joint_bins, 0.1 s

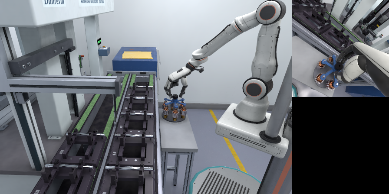R joints 8 -1 135 -114 -35 97, 504 49 946, 0 0 -100, 80 60 0, 43, tips 21 35 176, 34 99 178, 8 99 178, -14 59 82, -31 58 75. Torso joints 523. Base. Camera -21 1088 1494, 54 -72 -44, -80 -60 1

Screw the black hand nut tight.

132 141 113 126 96 112 90 128 128 128 128 127 129 128 126 129 128 128 128 128 128 128 128 128 128 128
